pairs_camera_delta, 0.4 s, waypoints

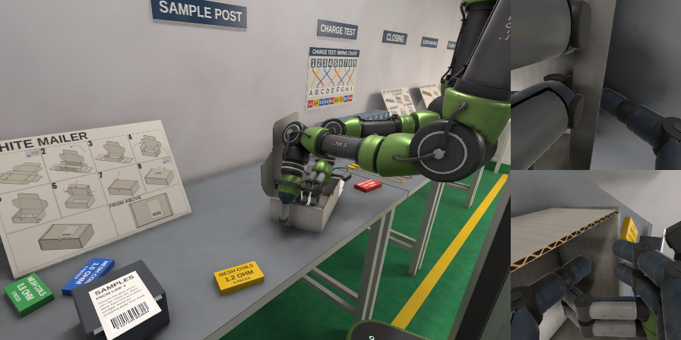R 152 95 759, -40 74 -54, -21 -65 -73, 18, tips 0 -13 145, 12 22 149, -12 22 149. L 95 145 774, 4 89 46, -44 43 -79, 3, tips 0 9 140, 12 -11 142, -12 -12 142. Base. Camera 432, 0 -93 -37

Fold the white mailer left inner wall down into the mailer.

R: position x=+0 y=-11 z=-3 rotation rx=+2.0 ry=+0.9 rz=-1.8 grip=-13 thumb thumb_x=+0 thumb_y=-10 thumb_z=+0 index index_x=+0 index_y=-23 index_z=-12 middle middle_x=+0 middle_y=-23 middle_z=-11 | L: position x=+0 y=-4 z=-1 rotation rx=+1.9 ry=+1.1 rz=-1.2 grip=+6 thumb thumb_x=+0 thumb_y=+4 thumb_z=+0 index index_x=+0 index_y=-4 index_z=+0 middle middle_x=+0 middle_y=-3 middle_z=+0 | base forward=+0 left=+0 turn_left=+0.0
